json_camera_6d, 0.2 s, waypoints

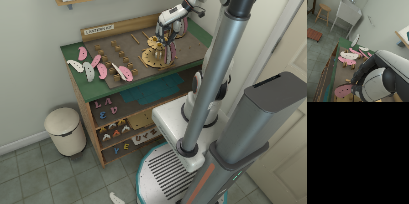R 70 -321 1137, -9 66 75, -99 2 -13, 0, tips 21 55 176, 33 76 178, 9 76 177, -14 61 80, -31 59 72. Base. Camera 1699, 7 -65 -75
{"arm": {"position": [0.070, -0.321, 1.137], "rotation": [0.099, 0.755, -0.648, -0.991, 0.019, -0.129], "gripper": 0.000, "thumb": [0.021, 0.055, 0.176], "index": [0.033, 0.076, 0.178], "middle": [0.009, 0.076, 0.177], "ring": [-0.014, 0.061, 0.080], "little": [-0.031, 0.059, 0.072]}, "base": [0.000, 0.000, 0.000]}

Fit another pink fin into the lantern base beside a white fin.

{"arm": {"position": [0.058, -0.329, 1.151], "rotation": [0.194, 0.746, -0.637, -0.973, 0.065, -0.220], "gripper": 0.000, "thumb": [0.026, 0.090, 0.161], "index": [0.029, 0.058, 0.171], "middle": [0.008, 0.060, 0.169], "ring": [-0.014, 0.061, 0.079], "little": [-0.030, 0.059, 0.073]}, "base": [0.000, 0.000, 0.000]}
